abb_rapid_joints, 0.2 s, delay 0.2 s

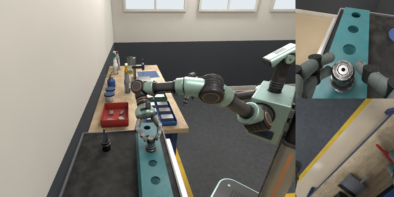R joints 57 0 58 0 -116 -90, 656 -237 842, 0 0 -100, 0 100 0, 126, tips 0 -75 146, 12 74 147, -12 74 147. L joints -36 142 61 -74 109 33, 389 658 1116, -65 47 -60, 59 81 0, 31, tips 0 23 146, 12 -23 147, -12 -26 147. Torso joints 567. Camera 14 1132 1594, 57 -69 -44, -77 -64 0
T_ROB_R: MoveAbsJ [57.4,0.0,58.1,-0.1,-115.5,-90.0], vmax, fine, tool0;
T_ROB_R: g_MoveTo 126.1;
T_ROB_R: Set_thumb [0.0,-74.9,145.6];
T_ROB_R: Set_index [11.5,73.6,146.7];
T_ROB_R: Set_middle [-11.5,73.6,146.7];
T_ROB_L: MoveAbsJ [-36.4,141.7,60.8,-73.7,109.4,33.1], vmax, fine, tool0;
T_ROB_L: g_MoveTo 30.5;
T_ROB_L: Set_thumb [0.0,23.2,145.7];
T_ROB_L: Set_index [11.5,-22.7,146.7];
T_ROB_L: Set_middle [-11.5,-26.1,147.1];
Set_torso [566.8];

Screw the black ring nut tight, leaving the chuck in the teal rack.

T_ROB_L: MoveAbsJ [-36.4,141.7,60.8,-73.8,109.4,33.1], vmax, fine, tool0;
T_ROB_L: g_MoveTo 21.0;
T_ROB_L: Set_thumb [0.0,16.8,145.6];
T_ROB_L: Set_index [11.5,-14.9,146.7];
T_ROB_L: Set_middle [-11.5,-26.5,146.9];
